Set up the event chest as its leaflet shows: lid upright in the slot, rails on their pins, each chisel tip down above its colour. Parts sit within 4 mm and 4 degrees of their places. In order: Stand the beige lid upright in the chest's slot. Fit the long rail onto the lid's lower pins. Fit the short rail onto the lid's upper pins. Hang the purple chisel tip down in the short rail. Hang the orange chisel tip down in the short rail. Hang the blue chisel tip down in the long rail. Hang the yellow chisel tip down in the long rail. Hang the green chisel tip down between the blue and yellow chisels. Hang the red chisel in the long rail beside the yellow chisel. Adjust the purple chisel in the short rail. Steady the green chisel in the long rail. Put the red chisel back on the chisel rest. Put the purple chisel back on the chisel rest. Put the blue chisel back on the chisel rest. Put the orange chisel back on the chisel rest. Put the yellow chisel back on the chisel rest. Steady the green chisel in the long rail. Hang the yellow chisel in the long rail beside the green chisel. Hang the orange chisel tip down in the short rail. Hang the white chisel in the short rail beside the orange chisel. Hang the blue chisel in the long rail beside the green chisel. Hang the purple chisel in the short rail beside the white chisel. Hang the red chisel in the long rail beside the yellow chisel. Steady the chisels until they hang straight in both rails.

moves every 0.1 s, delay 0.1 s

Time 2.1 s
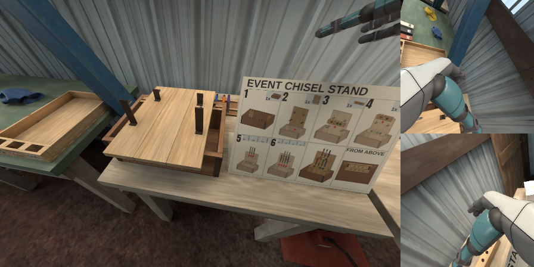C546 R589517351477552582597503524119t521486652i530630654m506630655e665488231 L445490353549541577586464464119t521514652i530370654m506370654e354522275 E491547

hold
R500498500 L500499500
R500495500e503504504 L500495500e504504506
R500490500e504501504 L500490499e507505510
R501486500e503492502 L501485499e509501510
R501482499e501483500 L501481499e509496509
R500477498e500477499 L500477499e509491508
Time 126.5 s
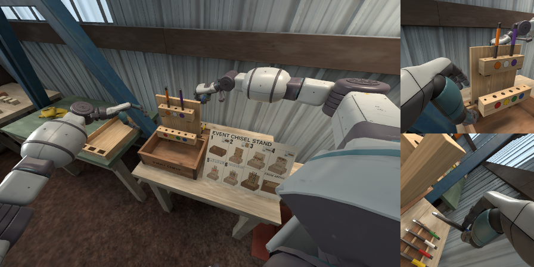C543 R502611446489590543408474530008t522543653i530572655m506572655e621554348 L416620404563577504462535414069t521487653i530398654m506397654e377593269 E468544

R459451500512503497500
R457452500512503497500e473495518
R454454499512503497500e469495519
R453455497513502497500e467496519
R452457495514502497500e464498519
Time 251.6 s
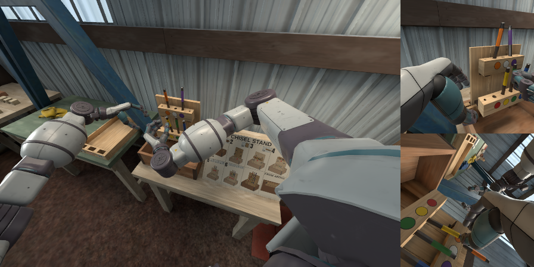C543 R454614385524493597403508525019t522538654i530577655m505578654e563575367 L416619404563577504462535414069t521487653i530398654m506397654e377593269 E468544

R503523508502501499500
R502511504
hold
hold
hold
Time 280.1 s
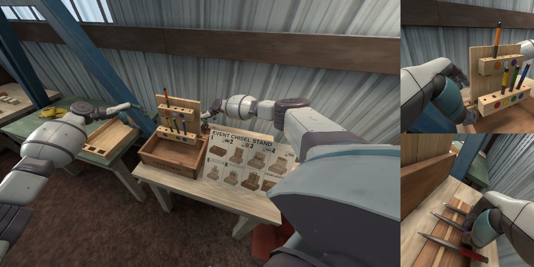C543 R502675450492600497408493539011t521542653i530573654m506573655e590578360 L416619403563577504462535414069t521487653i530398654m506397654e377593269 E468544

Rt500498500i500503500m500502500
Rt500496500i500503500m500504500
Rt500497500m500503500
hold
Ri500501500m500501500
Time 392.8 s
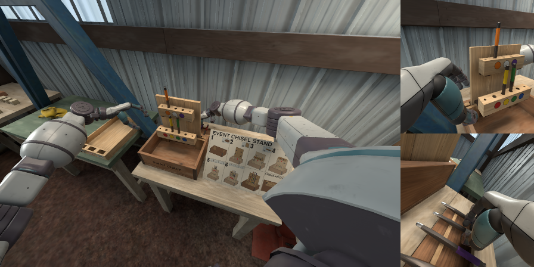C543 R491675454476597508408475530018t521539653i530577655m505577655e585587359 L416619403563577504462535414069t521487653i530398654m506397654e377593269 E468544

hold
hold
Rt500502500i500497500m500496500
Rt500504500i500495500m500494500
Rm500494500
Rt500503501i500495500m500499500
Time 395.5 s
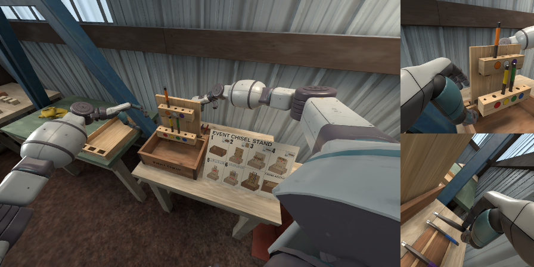C543 R493636453480595523406474523008t522542653i530571654m506571655e603563358 L416619403563577504462535414069t521487653i530398654m506397654e377593269 E468544

R499437492510499497500e519470493
R499435491511499497500e518472492
R497436489512500497500e516475492
R496438486512500496500e514478492
R495438484513500496500e512481493
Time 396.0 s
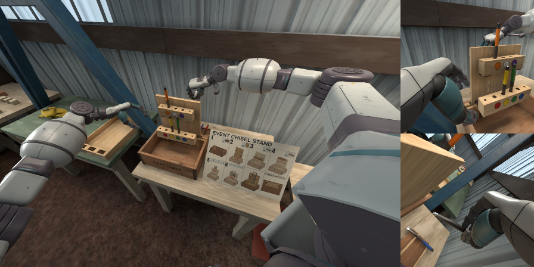C543 R492604449485590541405476517008t522542653i530571654m506571655e613548354 L416619403563577504462535414069t521487653i530398654m506397654e377593269 E468544

R493438482514500496500e511483493
R492443478516500495500e509486494
R489444473518500494500
R486449467519499494500
R483458461521499493500
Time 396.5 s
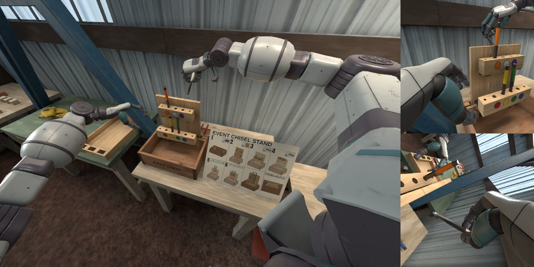C543 R489574440492577564403480512008t522542653i530571655m506571655e618540351 L416619403563577504462535414069t521487653i530398654m506397654e377593269 E468544

R480469455522499492500
R476480449523499492500
R473493446523498493500e490503507
R471506446523498494500e484507511
R472515450523498494500e479513514
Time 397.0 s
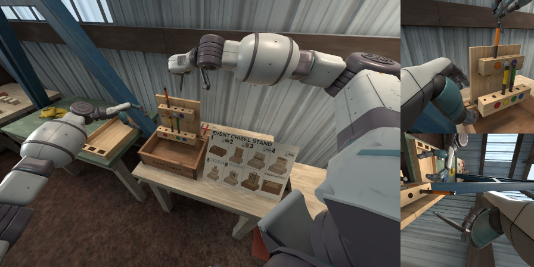C543 R479558418499548588401490504008t522542653i530571655m506571655e617539352 L416619403563577504462535414069t521487653i530398654m506397654e377593269 E468544

R476522457523498495500e477519514
R482524470522498496500
R489524485520498497500
R496522499515498497500
R501518507510499498500
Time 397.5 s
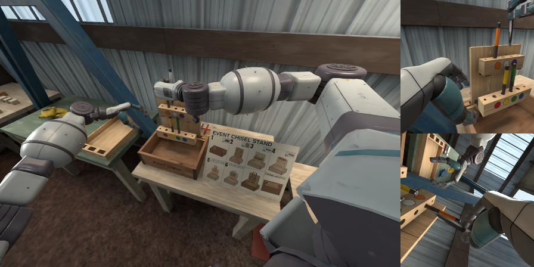C543 R468567400498512599400498498008t522542653i530571655m506571655e607548358 L416619403563577504462535414069t521487653i530398654m506397654e377593269 E468544

R503513510505499499500
R503509510
R502505507
R501502503500500500500
hold
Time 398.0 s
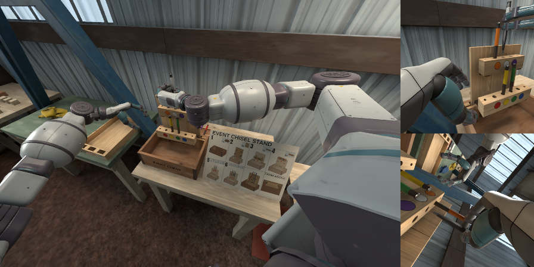C543 R468573404497503600400500497008t522542653i530571655m506571655e608553357 L416619403563577504462535414069t521487653i530398654m506397654e377593269 E468544

hold
R500500500
hold
R500502499500500499500
R499503498500500498500
R499505497500500497500
R499507498
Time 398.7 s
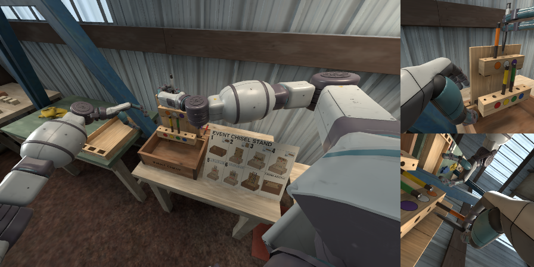C543 R468574404497503600400502497008t522542653i530571655m506571655e608553357 L416619403563577504462535414069t521487653i530398654m506397654e377593269 E468544

R499509499500501499500
R500510499
R500512500500500499500e498501501
R500514500
R500515500
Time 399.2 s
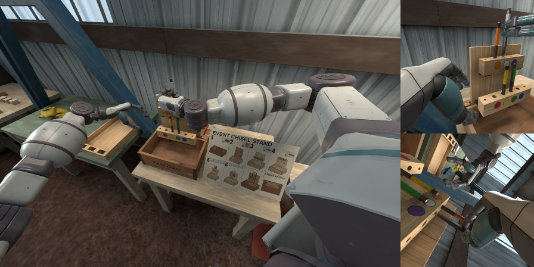C543 R468578403498503600400504497008t522543653i530571655m506571655e607554357 L416619403563577504462535414069t521487653i530398654m506397654e377593269 E468544

R500515500
R501515500
R500514500
R500511500
R500507500
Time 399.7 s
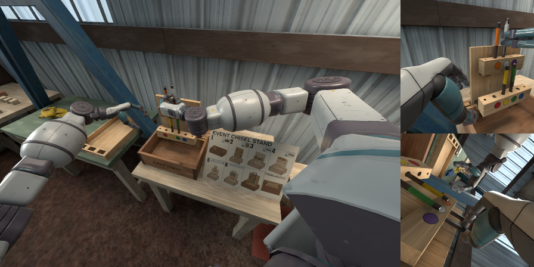C543 R468586403497503600400504497008t522542653i530571655m506571655e606557357 L416619403563577504462535414069t521487653i530398654m506397654e377593269 E468544

hold
hold
hold
R500501499t501505499m500498499
R500502499i500498499
R500502499t500504499
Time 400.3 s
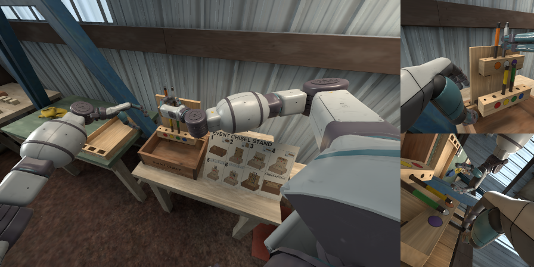C543 R468588403497503600400504497008t522542653i530571655m506571655e606558357 L416619403563577504462535414069t521487653i530398654m506397654e377593269 E468544

R500501500
R500501500t500503499i499498500
Ri500499500m500499500
Rt500501500
Rt500499500i500500499m500501500
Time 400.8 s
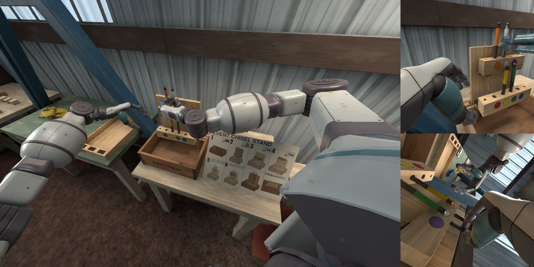C543 R468589403497503600400504497009t522542653i530572655m506571655e606559357 L416619403563577504462535414069t521487653i530398654m506397654e377593269 E468544

Ri500501500
Rt500499500m500501500
Rt500499500i500502500m500502500
Rt500497500i500503500m500503500
Rt500497500i500504500m500505500
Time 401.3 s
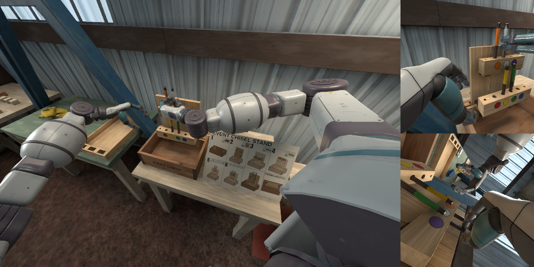C543 R468589403497503600400504497013t522540653i530573654m506573655e606559357 L416619403563577504462535414069t521487653i530398654m506397654e377593269 E468544

Ri500504500m500505500
Rt499499500
R500500499
R501500493
R501500487
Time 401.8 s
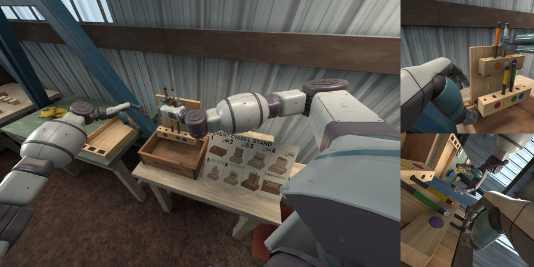C543 R468589403497503600400504497020t521537653i530578655m506578655e606559357 L416619403563577504462535414069t521487653i530398654m506397654e377593269 E468544

R501500484
R500499486e498499501
R500499492e498499501
Re498499501
R500501500
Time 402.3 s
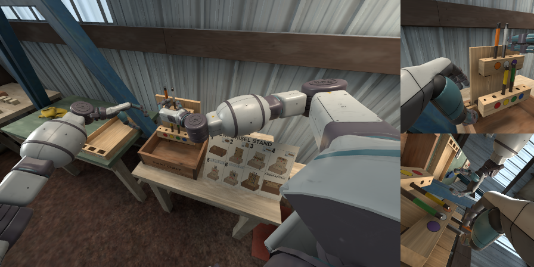C543 R468588397497503600400504497020t521537653i530578655m506578655e606559357 L416619403563577504462535414069t521487653i530398654m506397654e377593269 E468544

hold
hold
hold
R499504495501499501500
R499510490503498502500
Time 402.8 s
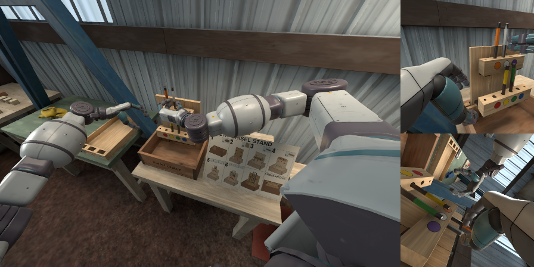C543 R469588397497503600400504497020t521537653i530578655m506578655e606559357 L416619403563577504462535414069t521487653i530398654m506397654e377593269 E468544

R499518482504496503500
R501525477506494503500
R503533474506493503500e506518493
R506538475505492503500e508517492
R508540484503492502500e511513490
